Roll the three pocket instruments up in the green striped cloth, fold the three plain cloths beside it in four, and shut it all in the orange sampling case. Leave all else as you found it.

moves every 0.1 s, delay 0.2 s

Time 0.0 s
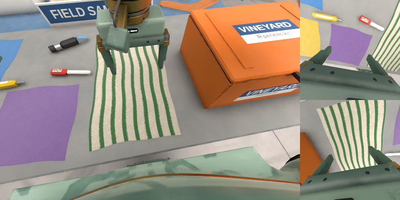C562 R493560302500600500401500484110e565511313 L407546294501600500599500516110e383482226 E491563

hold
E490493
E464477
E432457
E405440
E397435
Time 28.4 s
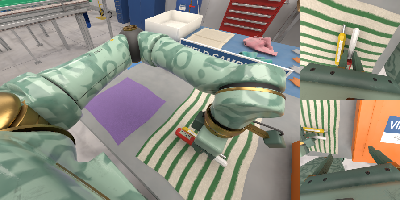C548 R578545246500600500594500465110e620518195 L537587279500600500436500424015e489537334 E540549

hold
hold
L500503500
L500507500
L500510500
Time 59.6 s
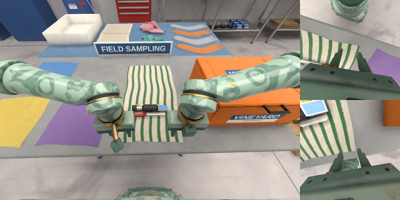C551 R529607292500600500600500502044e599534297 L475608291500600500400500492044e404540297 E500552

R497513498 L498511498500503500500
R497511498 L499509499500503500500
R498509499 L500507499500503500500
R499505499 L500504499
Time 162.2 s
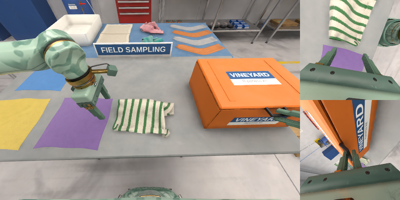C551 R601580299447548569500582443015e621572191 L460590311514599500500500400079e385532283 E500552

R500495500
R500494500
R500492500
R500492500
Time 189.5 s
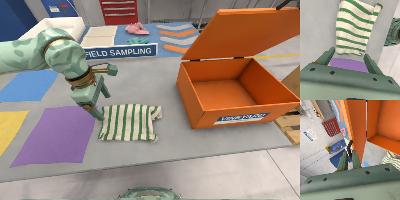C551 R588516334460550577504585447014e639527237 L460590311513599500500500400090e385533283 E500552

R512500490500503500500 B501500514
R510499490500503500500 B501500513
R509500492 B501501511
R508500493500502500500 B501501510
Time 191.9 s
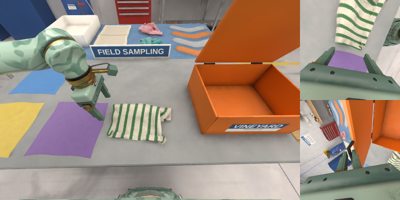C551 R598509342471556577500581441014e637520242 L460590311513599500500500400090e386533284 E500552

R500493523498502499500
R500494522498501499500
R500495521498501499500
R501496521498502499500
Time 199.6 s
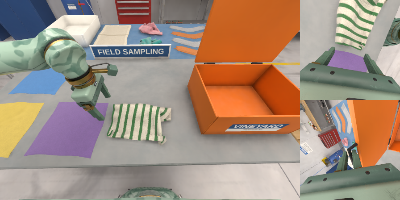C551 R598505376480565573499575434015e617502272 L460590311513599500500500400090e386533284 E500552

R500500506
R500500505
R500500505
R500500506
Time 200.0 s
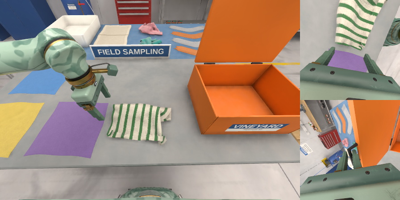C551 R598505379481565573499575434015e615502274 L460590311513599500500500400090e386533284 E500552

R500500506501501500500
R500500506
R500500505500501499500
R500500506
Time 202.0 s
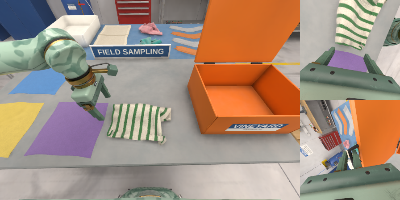C551 R598507388484566574499575433016e608502281 L460590311513599500500500400090e386533284 E500552

hold
R501497498501501500503
R501495496
R501493494
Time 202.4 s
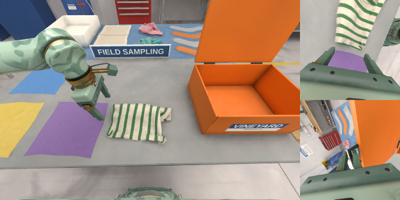C551 R599507387484565574499575434018e608502281 L460590311513599500500500400090e386533284 E500552

R501492492
R502490490
R502489489
R502488488
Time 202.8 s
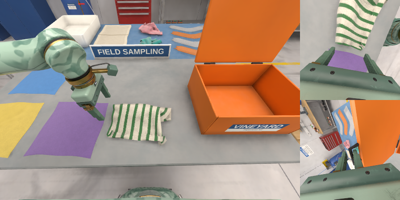C551 R599505385485565574499575434020e610500278 L460590311513599500500500400090e386533283 E500552

R502488488500500500503
R502491490500500500503
R501495493
R501497496
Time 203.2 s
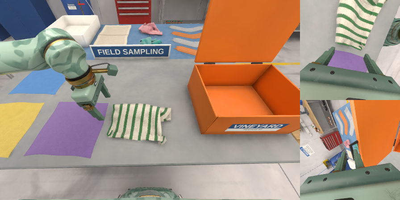C551 R600500380485565574499575434022e611499276 L460590311513599500500500400090e386533284 E500552

hold
hold
hold
hold
hold
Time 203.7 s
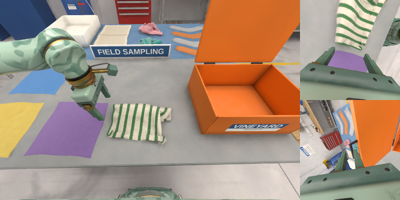C551 R600500379485565574499575434022e612499275 L460590311513599500500500400090e386533284 E500552

R491506492497500500505 L499499500
R483513485494500499509 L498499501
R477516481493501499500 L497499501
R474518478492501499505 L497499501500500501500
R471521476490501499500 L496499502
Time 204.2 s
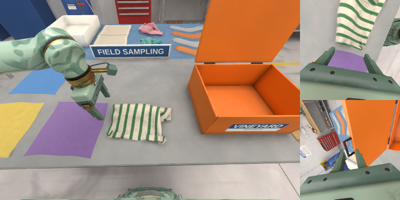C551 R596503376486569571499572430031e613499273 L460590311513599500500500400090e385533283 E500552

R470522474489501499505 L496499502
R467525473489500498500 L496499502
R466525473489500498505 L497499502500500501500
R466525473489501499500 L497499502
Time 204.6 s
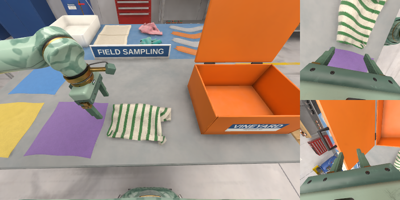C551 R582514364489580559500560420041e615498270 L458589313512599500500500400090e385532283 E500552

R466527473489501499505 L498499502500500501503
R467527474489501499500 L498500503
R468527476489500499506e491494505 L499500503500500501500
R467528477490500499500e489495508 L500500503
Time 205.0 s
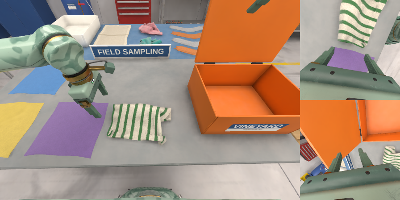C551 R569524354491587549499549413051e614497270 L457589313511599500500500400093e385532283 E500552

R465529476490500498507 L502500503500500501500
R464531476489501498500 L503501504500500502500
R462533476489500498506 L504501505
R462533476490500498500 L504502505501500501500
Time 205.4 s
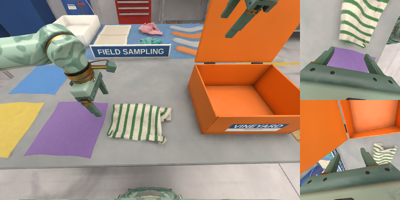C551 R555536344494593535500535406064e610495273 L457589315510600500500500400093e386532284 E500552

R461534476490500498507 L505503505501501502500
R463534477490501499500 L505503505500500502500
R465535479490501499506 L506503505500500502503
R469534481492500499500 L506503504
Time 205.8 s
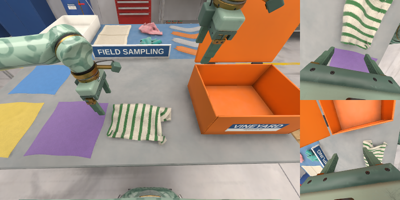C551 R537553333498598519499519402077e600496284 L460591318506600500500500400093e390532288 E500552

R472533483493500499507 L506503504500500501500
R478532485494500499500 L505503504500500501500
R484530488495500499500 L504503504500500502500
R489529492497500500500e491511510 L504504503
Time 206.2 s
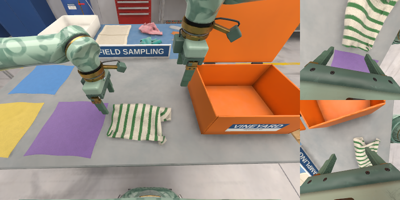C551 R526567326500600508499508400090e591501292 L462592320505600500500500400096e393532290 E500552

R493529494498500501500 L503504502
R495528495498500501500 L502504502500500501500
R496528495498500500504 L502504502
R496527496 L503505502500500501500
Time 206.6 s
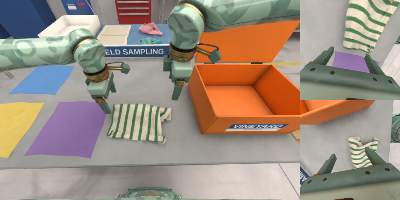C551 R522579323500600504499504400090e588505295 L463594321503600500500500400096e395532292 E500552

R496526496499500500500 L502505502
R496524496 L502504501501500501500
R497523497499500500500 L502504501
R498520497 L502504501500500501500
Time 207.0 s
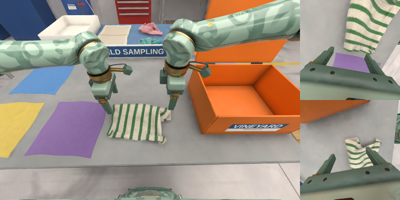C551 R520591322500600502499502400094e586513299 L464597322501600500500500400096e397533293 E500552

R498517497499500500503 L501503501
R498509498 L500502500
R499503499
hold
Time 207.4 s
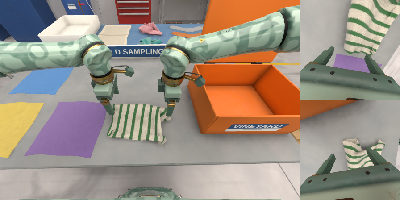C551 R519598321501600501499501400097e584517301 L465598323500600500500500400096e398534294 E500552

hold
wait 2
R500505498 L501505499
R500511497500500500497 L501512498500500501497
R501516497 L501517497
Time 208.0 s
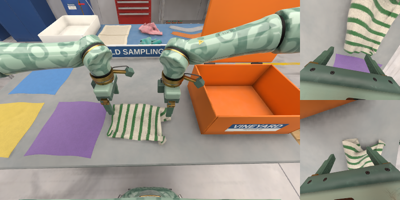C551 R519599321500600501499501400097e584518301 L465598323501600500500500400096e398535294 E500552

R501519497499499501500 L501519496500500500496
R501519497 L501519496
R500518497 L500518497
R500515498 L500516499
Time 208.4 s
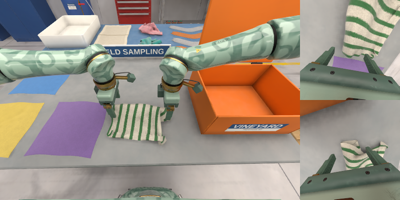C551 R519606319500600500500500400094e584523302 L465606321500600500500500400091e399539294 E500552

R500513499 L500513499
R500511500 L500511499
R500510499500500500497 L500510499501500500497
R500508499500500500497 L500509499
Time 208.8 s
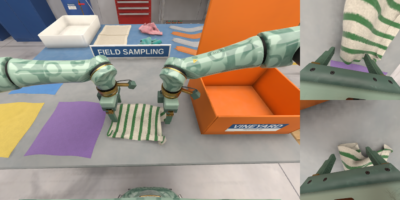C551 R519612319500600500500500400094e583527303 L465612321500600500500500400091e399543294 E500552

R500506500 L500507500500500500500
R500504500 L500504500
hold
hold
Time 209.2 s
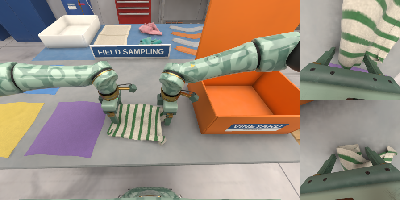C551 R519616319500600499500499400091e583529303 L465616321500600500500500400088e400544294 E500552

hold
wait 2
R501499499501500500491 L500500500500500500490
hold
hold
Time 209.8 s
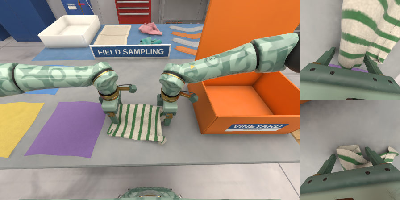C551 R519616319500600500500500400091e583529303 L465616321500600500500500400087e399544294 E500552

hold
R500500500499500500490 L500499499500500500490
hold
hold
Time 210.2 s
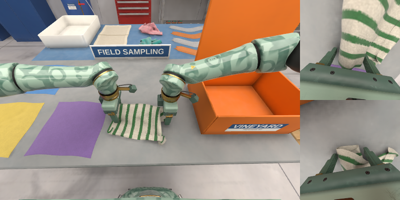C551 R520616319500600500500500400072e583529303 L465616321500600500500500400068e400544294 E500552

hold
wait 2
R500499499501500500489 L500500500500500500491
hold
hold
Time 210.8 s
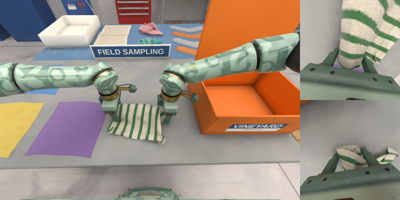C551 R519616319500600500500500400071e583529303 L465616321500600500500500400066e399544294 E500552

R500500500
hold
hold
hold
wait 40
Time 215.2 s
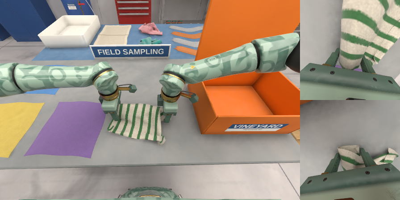C551 R519616319500600500500500400061e583529303 L465616321500600500500500400059e400544294 E500552

hold
hold
hold
R500499500500500500490 L500499499500500500490
hold
hold
R500500499
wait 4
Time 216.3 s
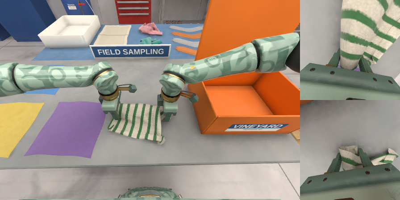C551 R519616319500600500500500400051e583529303 L465616321500600500500500400049e399544294 E500552

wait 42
R500499500500500500490 L500500500500500500490
hold
hold
R500500499
hold
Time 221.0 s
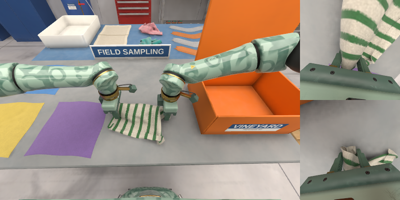C551 R519616319500600500500500400041e583529303 L465616321500600500500500400039e400544294 E500552

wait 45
R500499500500500500490 L500499499500500500490
hold
hold
R500500499
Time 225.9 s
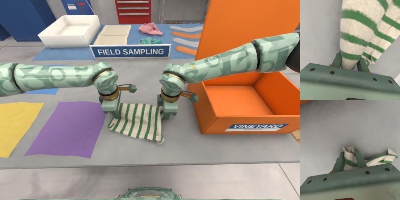C551 R519616319500600500500500400031e583529303 L465616321500600500500500400029e399544294 E500552

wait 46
R500500500500500500490 L500500500501500500490
Re498495500
R500499499500500500497 L500500500500500500500
R500499499
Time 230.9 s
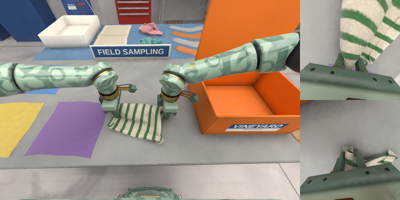C551 R519616319500600500500500400021e583529303 L465616321500600500500500400022e399544294 E500552

hold
R500500500500500500491 L500499499500500500490
hold
hold
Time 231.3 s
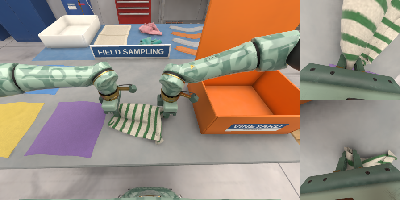C551 R519616319499600500500500400010e582528303 L465616321500600500500500400011e399544294 E500552

R500500499500500500495 L500500500500500500495
R500500499500500500495 L500500500500500500495
L500500499500500500495
L500500499500500500495
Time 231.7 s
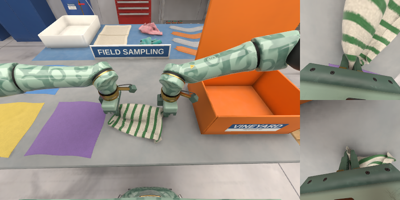C551 R519616319499600500500500400007e582528303 L465616321500600500500500400008e399545294 E500552

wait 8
R500497500 L501497499
R500494500 L501494499
R500492500 L500491499
R500490499 L500490499
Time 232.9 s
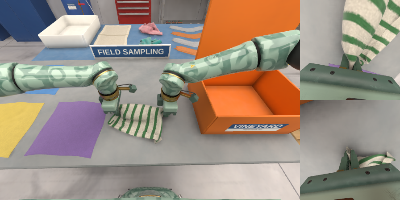C551 R519615319499600500500500400007e583527303 L465615321500600500500500400008e399544294 E500552

R500489499 L500489499
R500489500 L501488499
R499489500 L501488499
R499489500 L500489499
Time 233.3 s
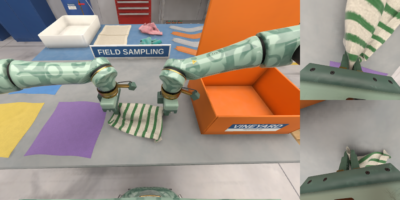C551 R519611319500600500500500400007e583525303 L465612321500600500500500400008e399542294 E500552

R499490500 L500490500
R500492500 L500492500
L500495499
L500498499
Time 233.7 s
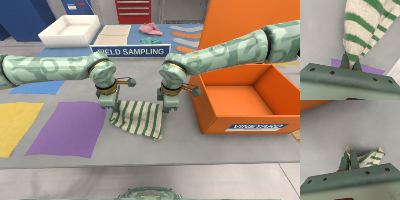C551 R519607319500600500500500400007e583522302 L465607321500600500500500400008e399540294 E500552

hold
hold
hold
R500491500 L500491500
R500483500 L500483500
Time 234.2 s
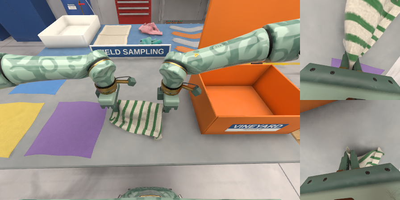C551 R519607319500600500500500400007e583522302 L465607320500600500500500400008e399540294 E500552

R500476501 L500476500
R500474501 L500474501
R500472502 L500472501e499481499
R500471502 L500471501
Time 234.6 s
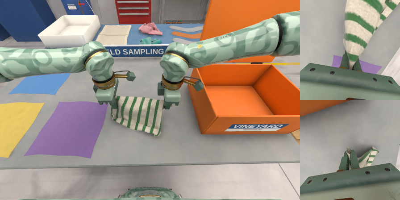C551 R519598320500600500500500400007e584518301 L465599321500600500500500400008e398535294 E500552

R500470502 L500470501
R500469502 L500469502
R500470502 L500470502
R500471504 L501471503
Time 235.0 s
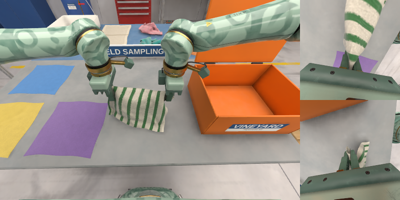C551 R519586321500600500500500400007e585511298 L465586322500600500500500400008e398527293 E500552

R500472505 L501472504
R500473507 L500472506
R500473509 L499472508
R500472511 L500472510
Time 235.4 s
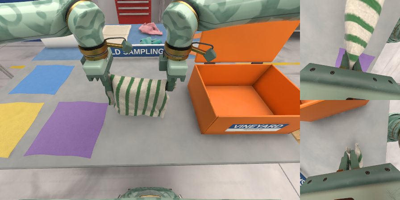C551 R519575323500600500500500400007e585506296 L465576323500600500500500400008e399522293 E500552

R500472512 L500472512
R500473513 L500472512
R500474512 L500474512
R501476512 L500476511
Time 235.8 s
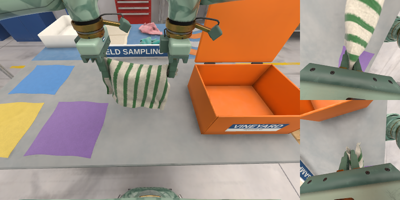C551 R519563329500600500500500400007e583500294 L465563329500600499500499400008e403514292 E500552

R501479510 L500479509
R500482508 L500482508
R500489505 L500490504
L500496501
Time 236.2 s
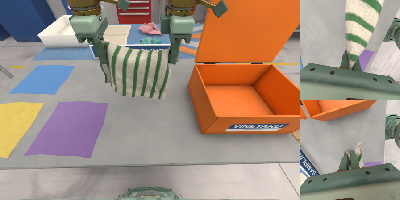C551 R519554333500600500500500400007e580497293 L465554333500600499500499400008e406509292 E500552

hold
hold
R500499499
hold
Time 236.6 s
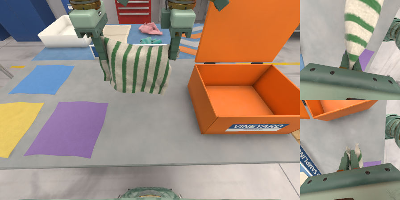C551 R519553334500600500500500400007e579496293 L465553334500600500500500400008e407508292 E500552

hold
hold
hold
hold
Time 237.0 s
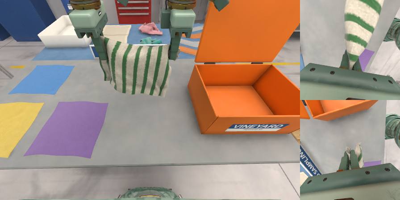C551 R519553334500600500500500400007e579496293 L465553334500600500500500400008e407508292 E500552

hold
hold
hold
hold
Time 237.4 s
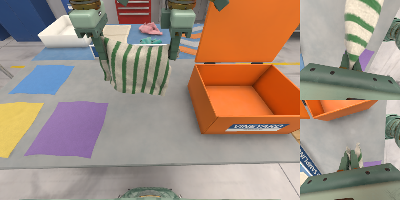C551 R519553334500600500500500400007e579496293 L465553334500600500500500400008e407508292 E500552

B500499500
hold
B500498500
B500497500
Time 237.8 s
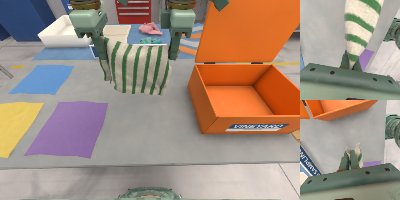C551 R519553334500600500500500400007e579496293 L465553334500600500500500400008e407508292 E500552

hold
B500497500
B500497500
B500496500
